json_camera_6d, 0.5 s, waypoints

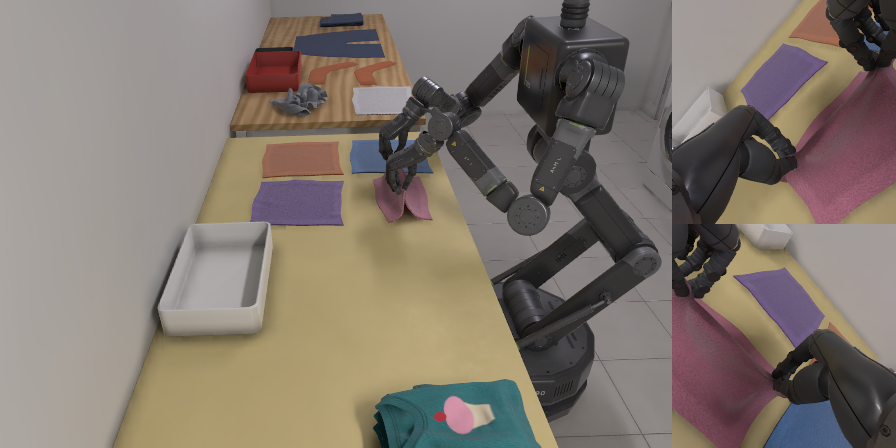R 173 -199 1693, -1 85 53, -96 15 -25, 0, tips 14 39 125, 22 50 126, 8 52 126, -13 47 122, -28 49 109. L 178 -104 1548, 0 85 53, 97 12 -19, 1, tips 16 -35 125, 22 -51 126, 7 -50 126, -13 -47 121, -28 -49 109. Base. Camera 823, -3 -85 -53
{"right": {"position": [0.173, -0.199, 1.693], "rotation": [0.294, 0.505, -0.811, -0.956, 0.151, -0.253], "gripper": 0.000, "thumb": [0.014, 0.039, 0.125], "index": [0.022, 0.050, 0.126], "middle": [0.008, 0.052, 0.126], "ring": [-0.013, 0.047, 0.122], "little": [-0.028, 0.049, 0.109]}, "left": {"position": [0.178, -0.104, 1.548], "rotation": [0.229, -0.517, 0.825, 0.973, 0.123, -0.194], "gripper": 0.001, "thumb": [0.016, -0.035, 0.125], "index": [0.022, -0.051, 0.126], "middle": [0.007, -0.050, 0.126], "ring": [-0.013, -0.047, 0.121], "little": [-0.028, -0.049, 0.109]}, "base": [0.000, 0.000, 0.000]}

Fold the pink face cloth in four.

{"right": {"position": [0.159, -0.222, 1.677], "rotation": [0.293, 0.527, -0.798, -0.953, 0.090, -0.290], "gripper": 0.000, "thumb": [0.020, 0.079, 0.103], "index": [0.019, 0.028, 0.115], "middle": [0.005, 0.040, 0.120], "ring": [-0.013, 0.047, 0.122], "little": [-0.028, 0.050, 0.109]}, "left": {"position": [0.165, -0.129, 1.532], "rotation": [0.229, -0.499, 0.836, 0.971, 0.184, -0.156], "gripper": 0.000, "thumb": [0.020, -0.075, 0.105], "index": [0.018, -0.027, 0.114], "middle": [0.005, -0.038, 0.119], "ring": [-0.013, -0.048, 0.121], "little": [-0.028, -0.049, 0.109]}, "base": [0.000, 0.000, 0.000]}
